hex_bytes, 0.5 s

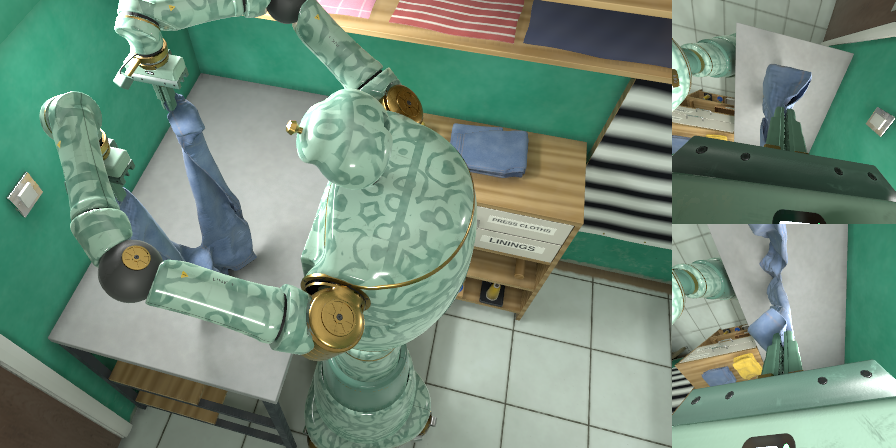R -383 856 864, -1 100 0, -96 -1 26, 3. L -447 862 628, 0 100 -1, -96 0 28, 3. Base. Camera 1501, -2 84 54, 100 2 0

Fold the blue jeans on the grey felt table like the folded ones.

7FB8095FE800800800FFF7FF801605800800800FFF800800800
